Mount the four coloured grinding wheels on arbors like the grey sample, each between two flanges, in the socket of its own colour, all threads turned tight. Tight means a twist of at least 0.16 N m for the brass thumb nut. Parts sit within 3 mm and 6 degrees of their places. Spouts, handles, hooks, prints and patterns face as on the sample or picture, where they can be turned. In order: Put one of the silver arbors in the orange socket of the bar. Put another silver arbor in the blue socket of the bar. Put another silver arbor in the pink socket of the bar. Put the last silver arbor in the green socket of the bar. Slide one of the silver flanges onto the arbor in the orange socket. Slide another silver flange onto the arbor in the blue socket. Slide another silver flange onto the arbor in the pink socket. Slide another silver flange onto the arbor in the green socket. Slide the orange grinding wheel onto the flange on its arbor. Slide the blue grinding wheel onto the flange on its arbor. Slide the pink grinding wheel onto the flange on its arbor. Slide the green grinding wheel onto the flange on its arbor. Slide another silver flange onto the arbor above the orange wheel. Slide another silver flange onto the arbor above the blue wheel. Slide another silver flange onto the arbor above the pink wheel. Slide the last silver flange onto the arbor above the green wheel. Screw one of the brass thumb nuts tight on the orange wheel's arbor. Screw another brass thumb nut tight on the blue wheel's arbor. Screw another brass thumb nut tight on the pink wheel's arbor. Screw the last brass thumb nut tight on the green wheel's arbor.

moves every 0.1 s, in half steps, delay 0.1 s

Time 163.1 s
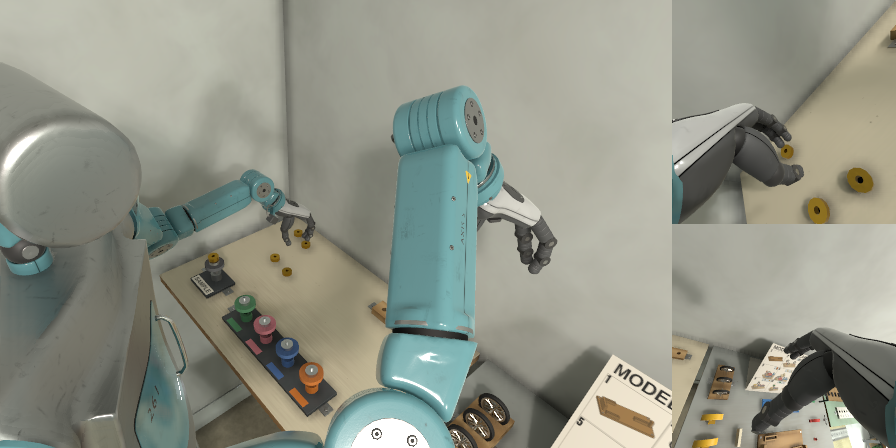C536 R550593364500600500598500521096t515488623i521606624m504606625e511586300 L482702518499600500418499442040t515480625i524425626m506426625e409654456

L523532548502482501500t500499500i500501500m500501500
L515526528502488501500
L507514513
hold
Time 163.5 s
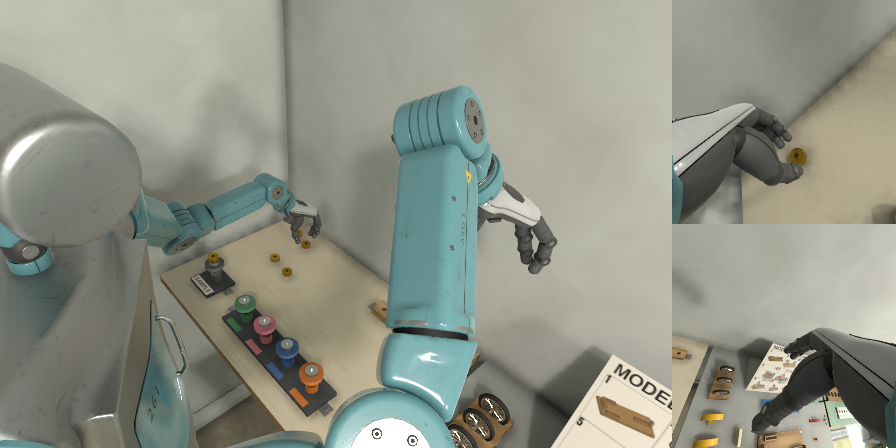C536 R550593364500600500598500521096t515488623i521606624m504606625e511586300 L485707525499600500424499435037t515479624i524426626m506427625e418652458

Lt500501500
hold
hold
L500510500
L500520500
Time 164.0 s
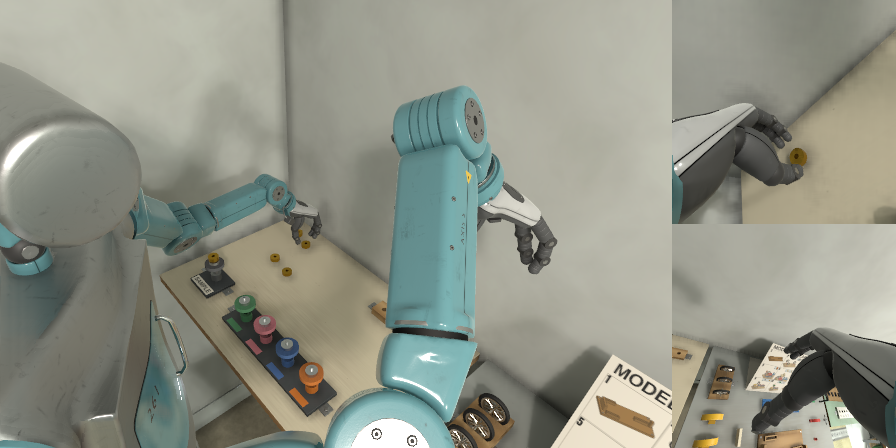C536 R550593364500600500598500521096t515488623i521606624m504606625e511586300 L485708525499600500424499435038t515480624i524426626m506427625e418652458

L500524500
L500522500
L500516500
L500512500
